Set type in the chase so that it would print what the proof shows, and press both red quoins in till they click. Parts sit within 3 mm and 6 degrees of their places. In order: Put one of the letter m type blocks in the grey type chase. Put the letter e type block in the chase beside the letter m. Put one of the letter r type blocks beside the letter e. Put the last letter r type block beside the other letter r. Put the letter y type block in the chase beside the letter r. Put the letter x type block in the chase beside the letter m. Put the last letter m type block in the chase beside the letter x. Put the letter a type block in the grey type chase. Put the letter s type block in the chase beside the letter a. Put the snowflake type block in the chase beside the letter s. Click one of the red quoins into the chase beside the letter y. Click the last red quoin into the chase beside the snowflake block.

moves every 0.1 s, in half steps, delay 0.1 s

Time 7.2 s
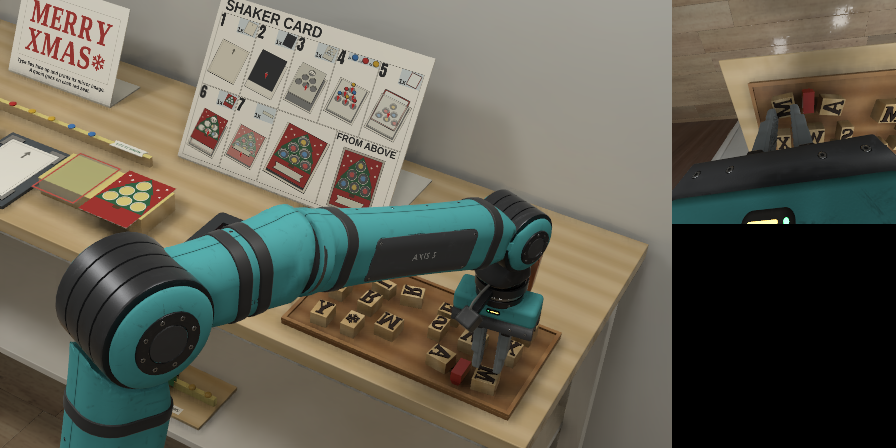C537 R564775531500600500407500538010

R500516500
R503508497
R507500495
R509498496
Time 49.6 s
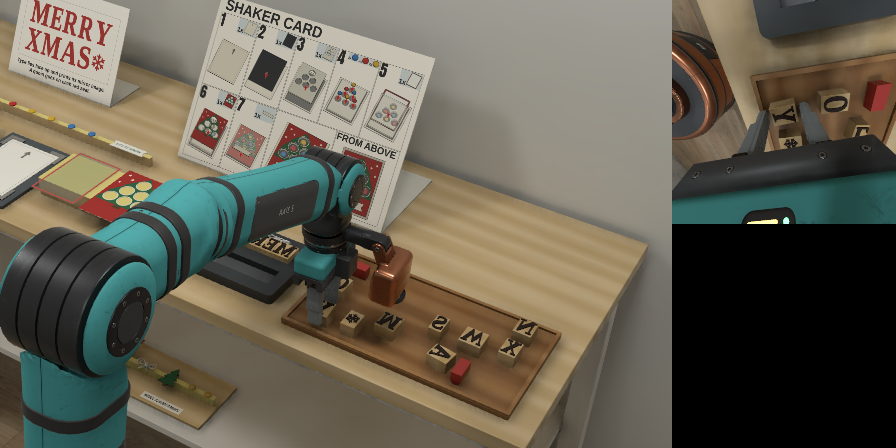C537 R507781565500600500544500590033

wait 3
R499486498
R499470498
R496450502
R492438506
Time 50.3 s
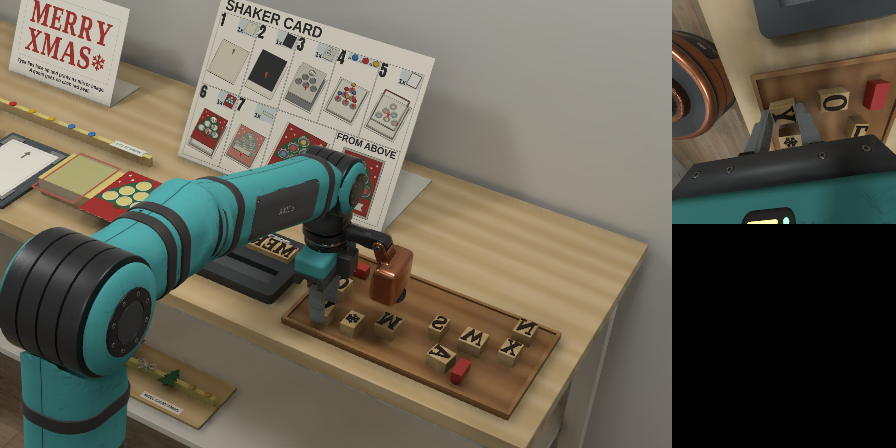C537 R507779565500600500544500590033

R479438521
R465446542498502501500
R443462570496504502500
R424478595495506504500
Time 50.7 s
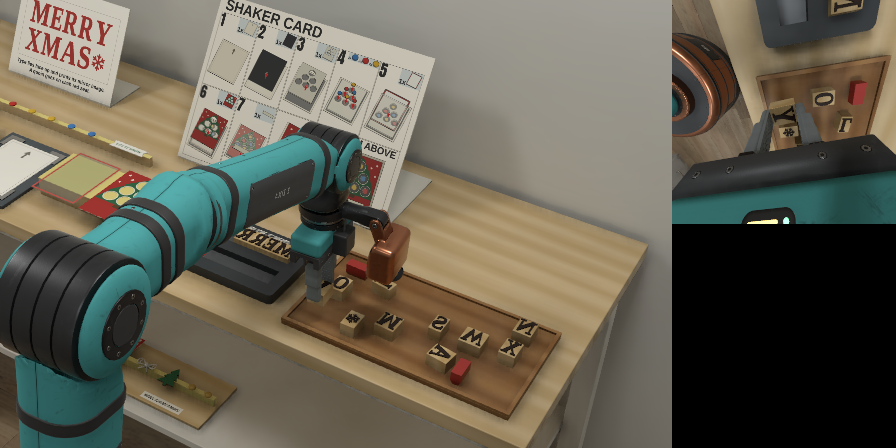C537 R504770568500600500544500590033

R408490612496506504500
R401496622496506504500
R397498628496506505500
R396500629
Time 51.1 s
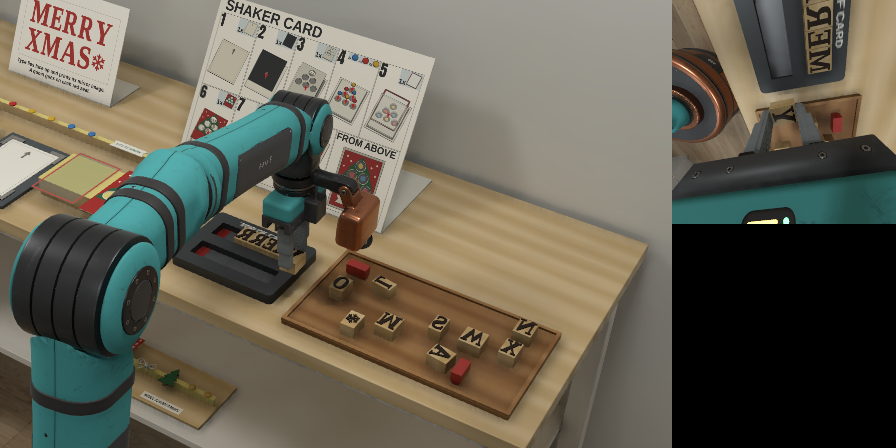C537 R491768585499600497547504588033

R397508626496506505500
R403516619
R418524600497504504500
R436528578498504504500
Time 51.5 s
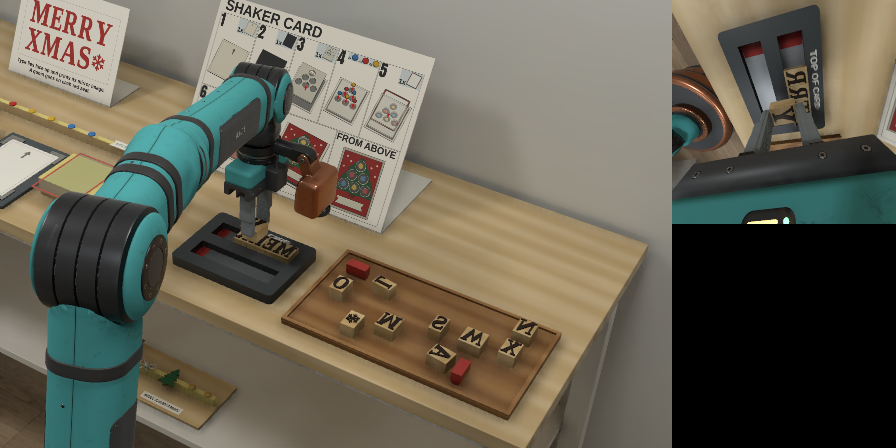C537 R476770604497600494549507587033

R459524549
R477516527
hold
hold
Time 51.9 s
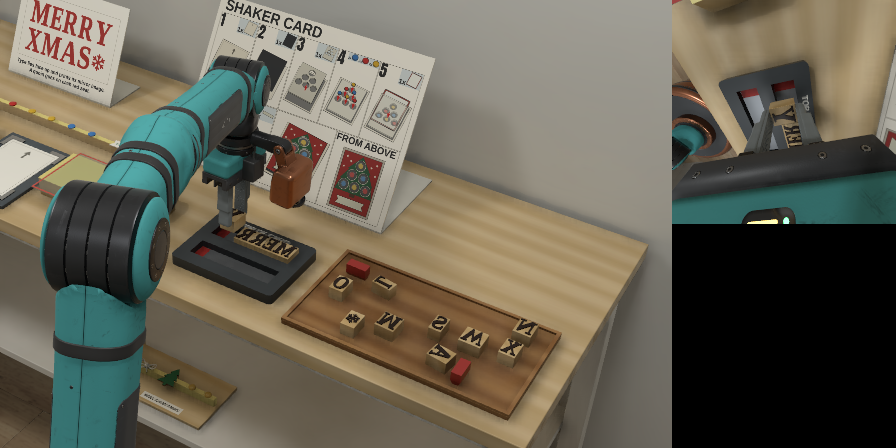C537 R469774612496600493550508586033

hold
hold
R501498497
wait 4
R502496496
hold
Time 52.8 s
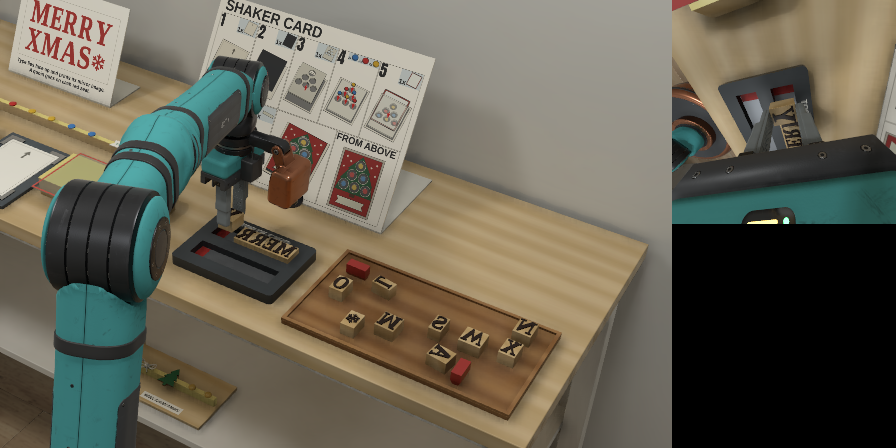C537 R469774613496600493550508586033

hold
R501508497
R501518497
R501524497
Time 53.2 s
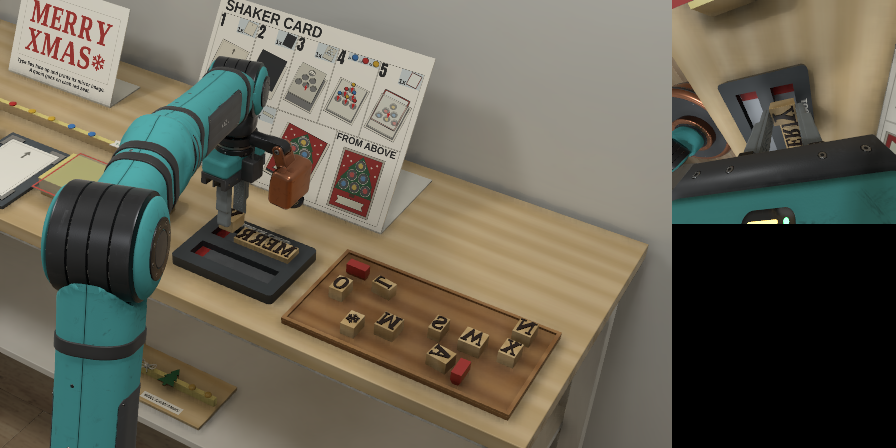C537 R469775613496600493550508586033

R501520497
R502514499
R503508501502500499500
R502508499507500496500
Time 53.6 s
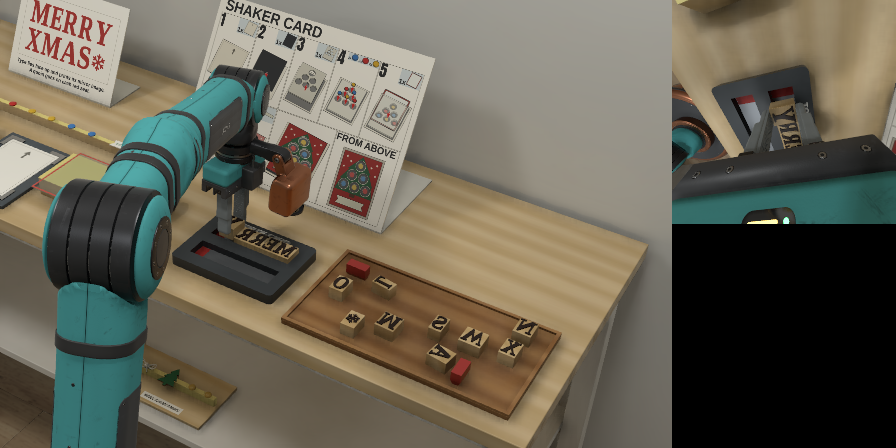C537 R469778613496600493550508586033

R502510496512500493500
R501512495514500492500
R503514494
R503510494507500496500
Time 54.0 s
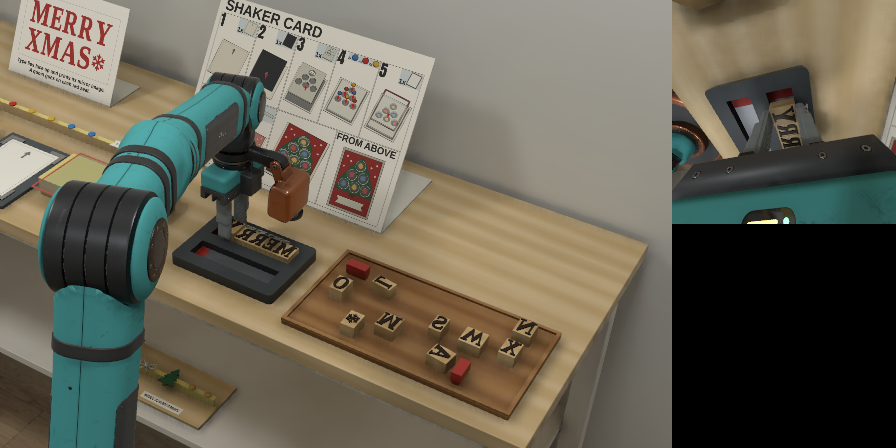C537 R469780613499600499551502586033

R504506495
hold
R504500495
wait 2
R502500496499500498515
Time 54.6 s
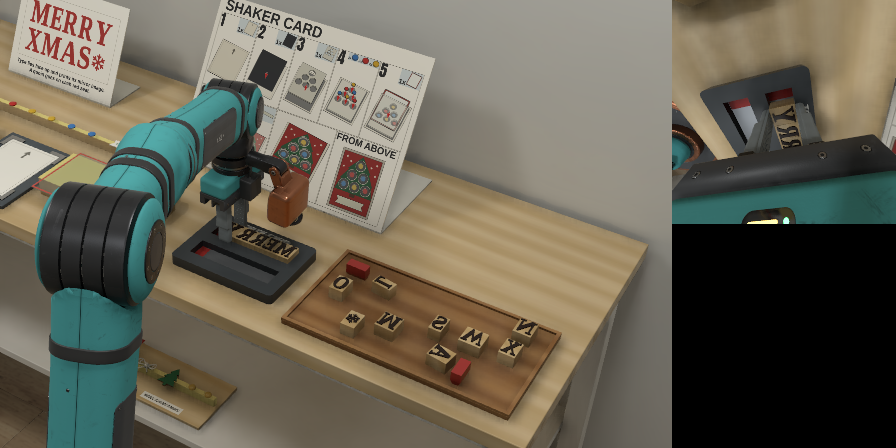C537 R469781612500600500551500586033

R502500496499500498511
hold
hold
R501492497
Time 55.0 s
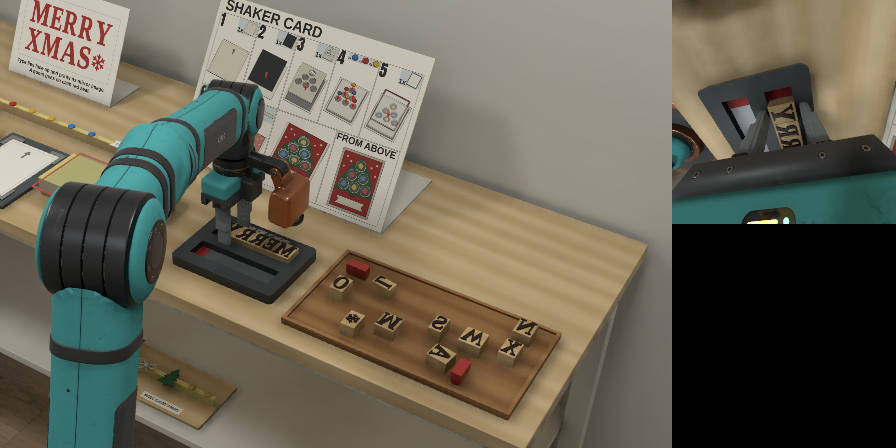C537 R470782612500600500551500586044

R501480497
R504464495
R509448492
R528442481
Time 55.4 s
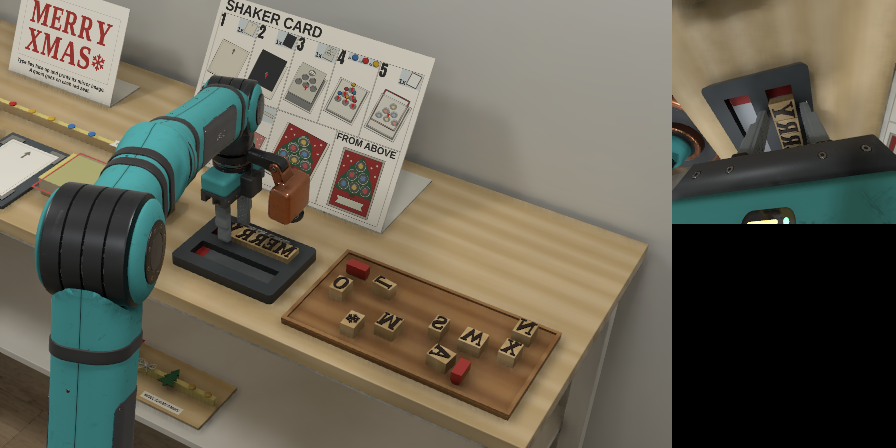C537 R470778612500600500551500586044

R551444465
R583458444
R611472428
R632484413
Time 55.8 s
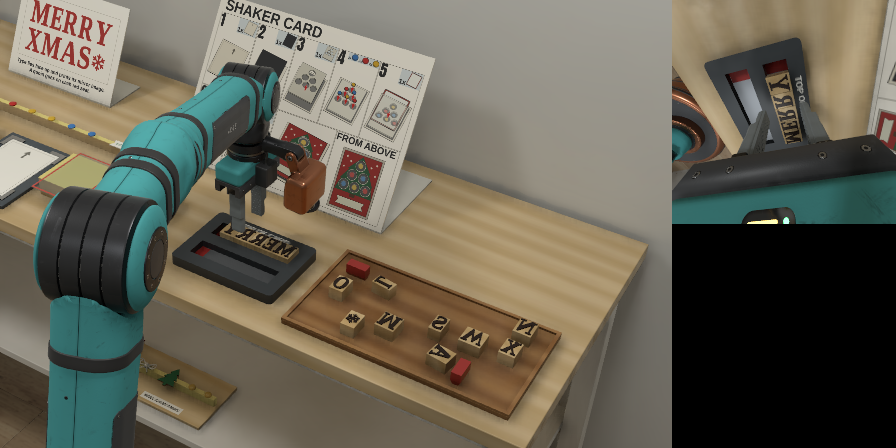C537 R480771606500600500551500586044

R644492406
R651496402
R653498401
R653498401500502500500
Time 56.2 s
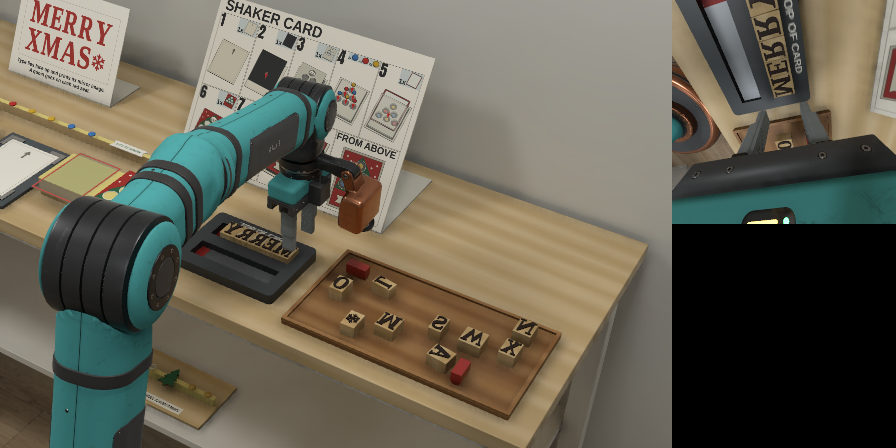C537 R502771592500600500551500586044

R653498401
R655496400
R655496401
R655498400
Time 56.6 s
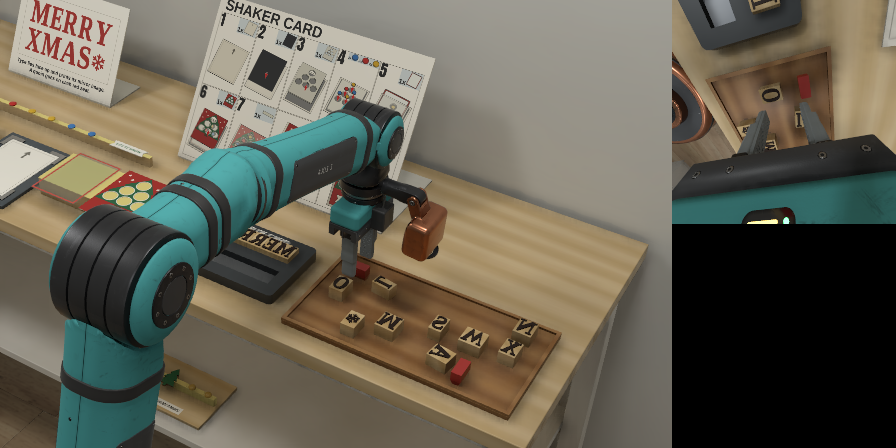C537 R522771579499600500551500586044

R653498401
R653498401
R653498401
R652502404
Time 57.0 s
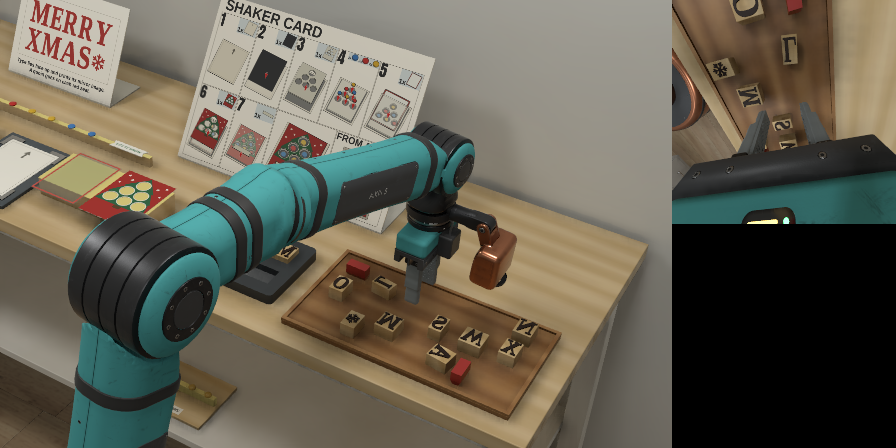C537 R548771563499600500551500586044

R647508407
R631516415
R608522431
R577520449
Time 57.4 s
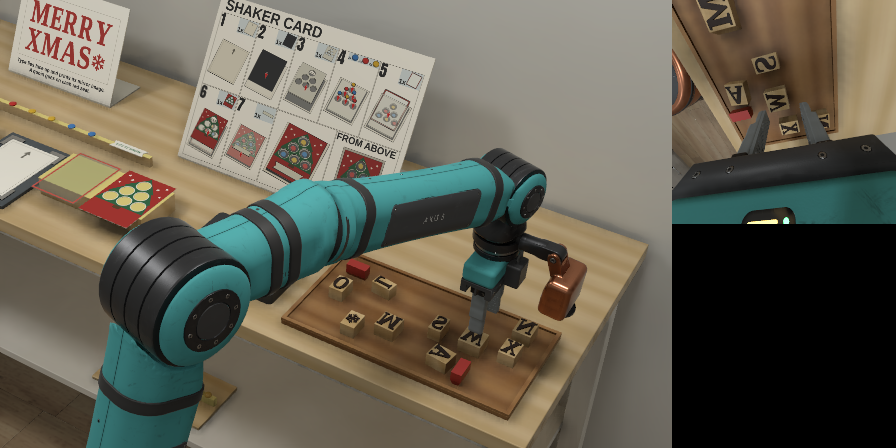C537 R566772551499600500551500586044

R547514469
R523508484
hold
hold
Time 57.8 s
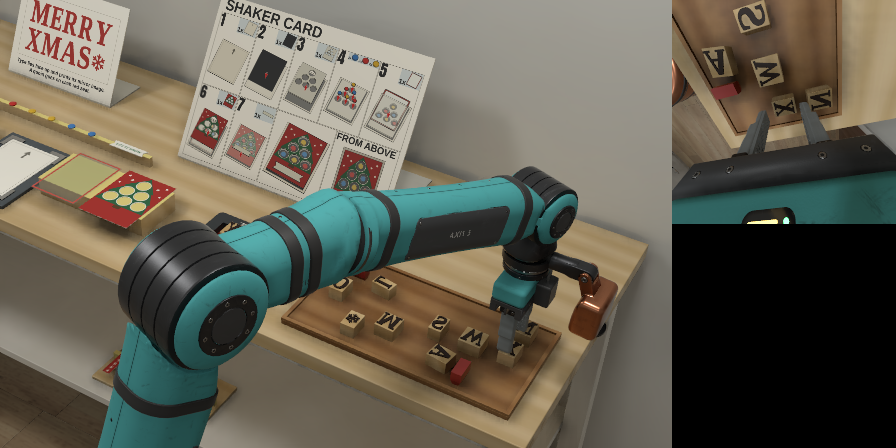C537 R575775546500600500551500586044

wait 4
R497498502
hold
hold
R496498500
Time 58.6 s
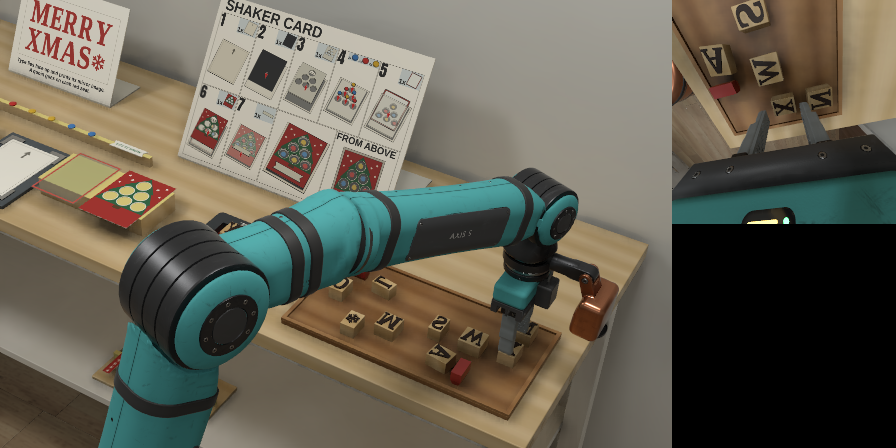C537 R575775546500600500551500586044

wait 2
R497504499500502500500
R497514499
R497522499
R497526499
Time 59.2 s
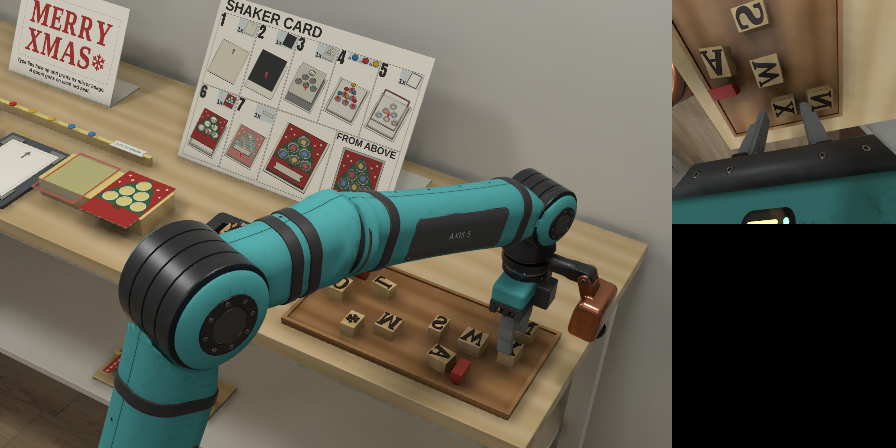C537 R574776546500600500552500585044

R497522499
R497518499
hold
hold
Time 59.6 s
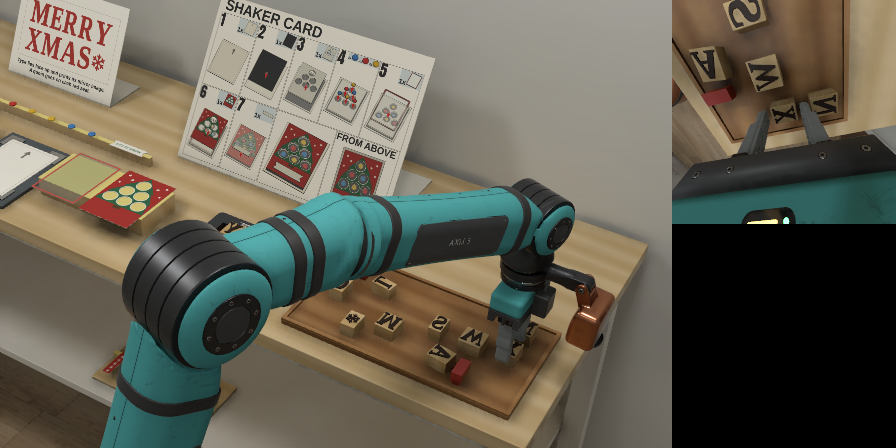C537 R574780546500600500552500585044

hold
R499498498500500500480
hold
hold
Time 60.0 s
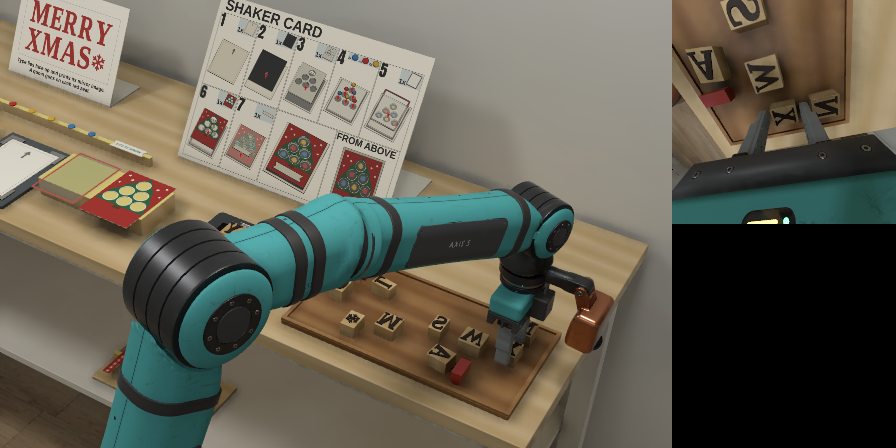C537 R574781546500600500552500585033

hold
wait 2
R497484499
R497470499
R494450501
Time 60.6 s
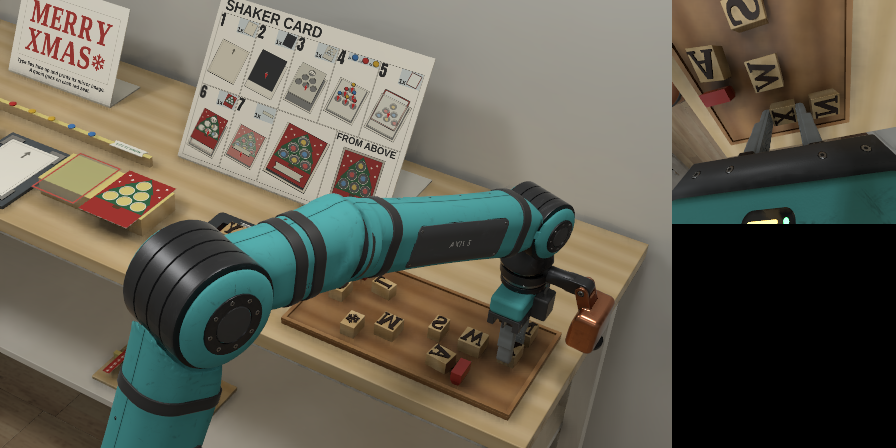C537 R574779546500600500552500585033

R487438506
R467436515
R440444528
R402462543498498501500
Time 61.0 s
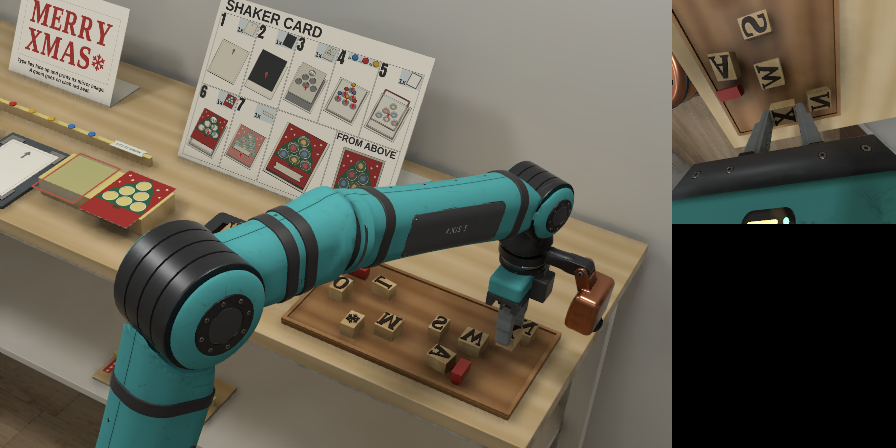C537 R571771548500600500552500585033

R368478557
R344490567497498502500
R330494575497500502500
R322496577497500502500
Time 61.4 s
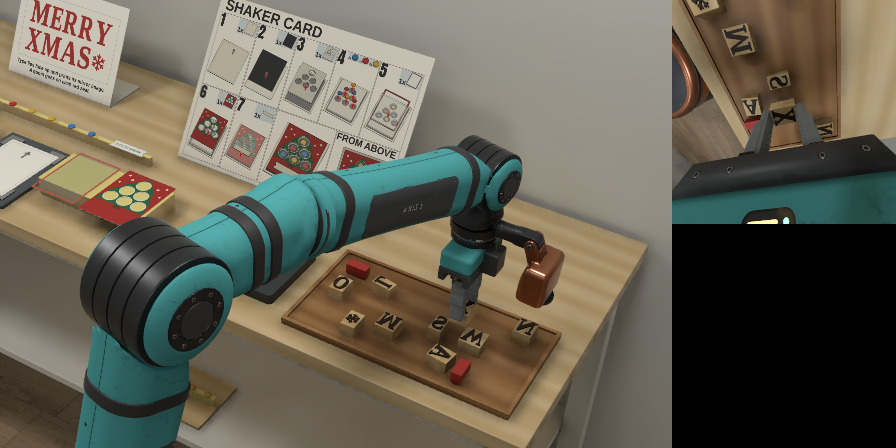C537 R550768557500600498552502586033

R320498578498500504500
R320498578496498505500
R320498578
R321498580496498505500
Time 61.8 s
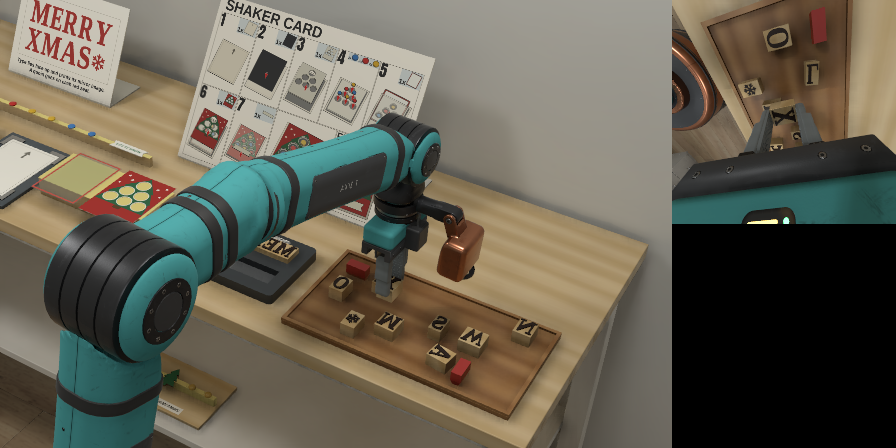C537 R524768569498600496551504586033

R321500579
R326506575498500504500
R336516572498500504500
R359524560
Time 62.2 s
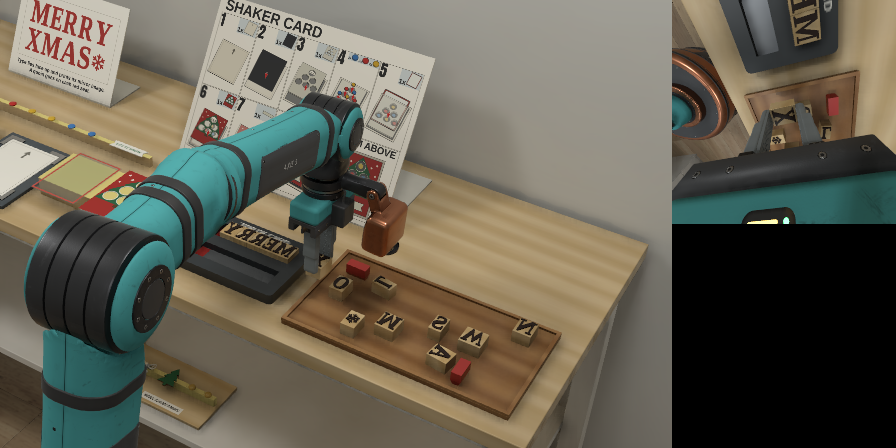C537 R498769581498600494551506586033

R389530547
R428526531499500503500
R461518516
R482508506
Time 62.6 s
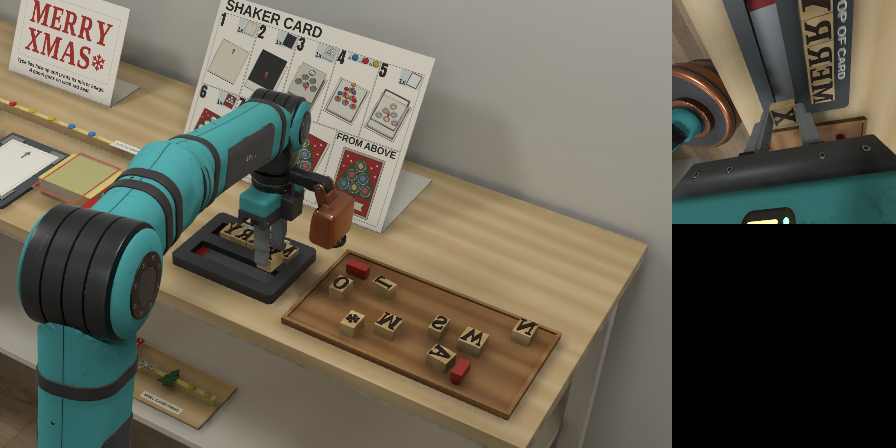C537 R484773587497600493551507586033

hold
hold
hold
hold
hold
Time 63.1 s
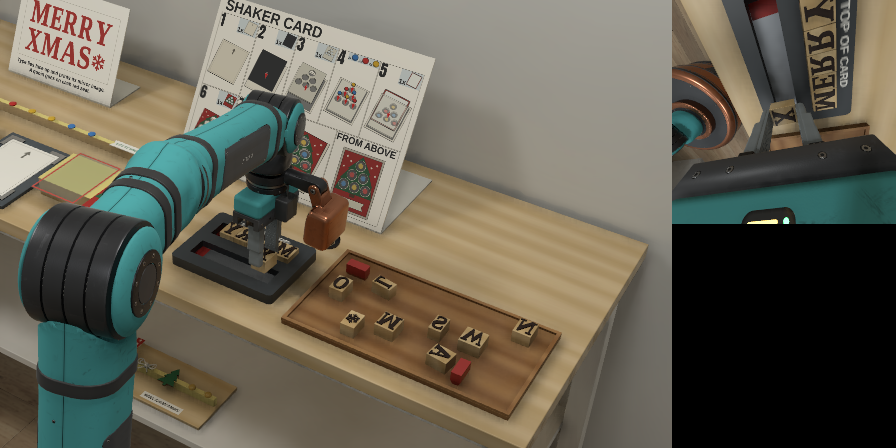C537 R483774587496600493551508586033

hold
R502496496
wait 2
R502508496
R502520496
R502524496
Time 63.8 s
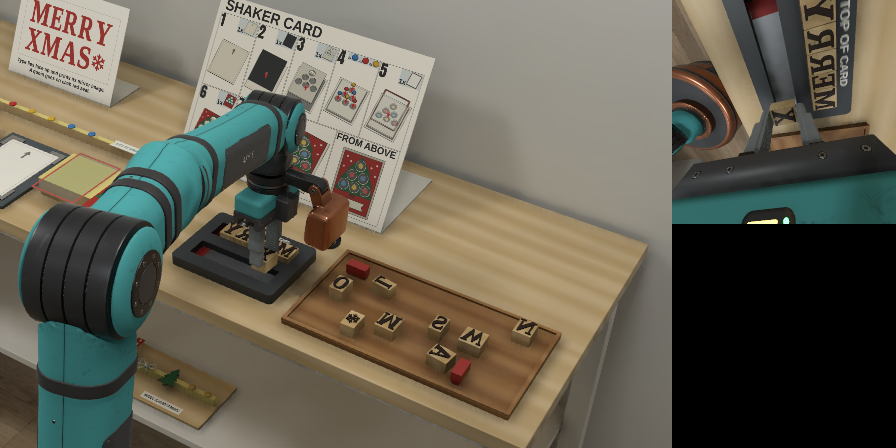C537 R483774587496600493551508586033

R502522499
R503514501
R504510502
R504508500505498497500
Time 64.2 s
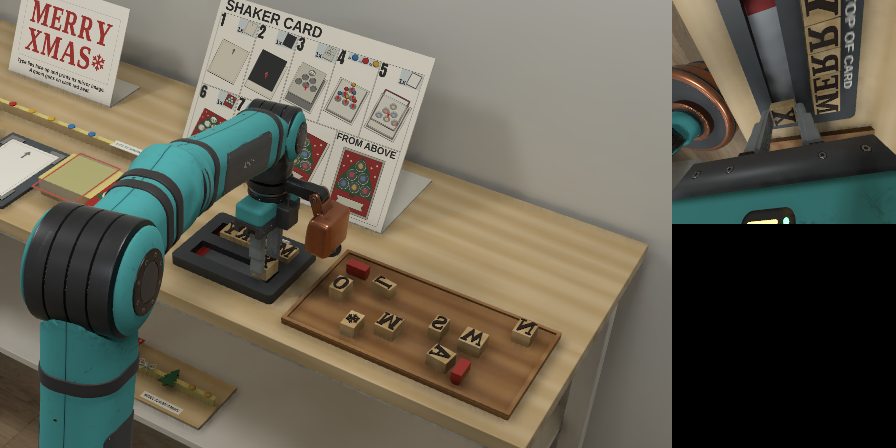C537 R484778587496600493551508586033

R502510496510498494500
R503514494514500492500
R503516494512500493500
hold
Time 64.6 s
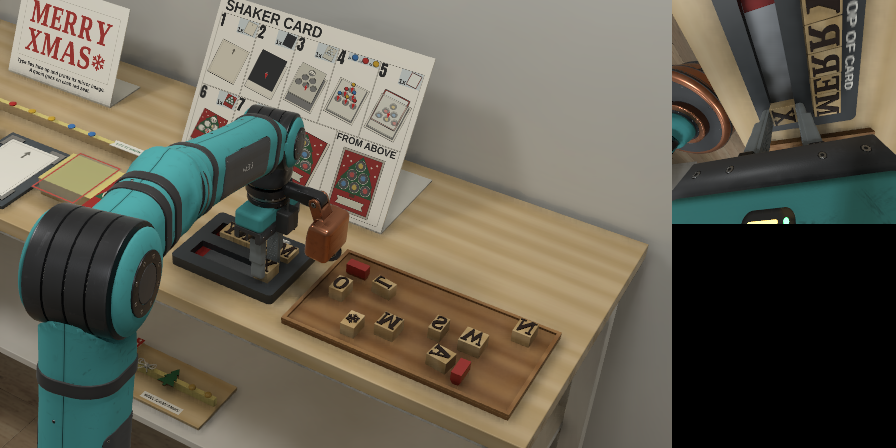C537 R484780587499600498550503586033

R504508495
hold
hold
hold
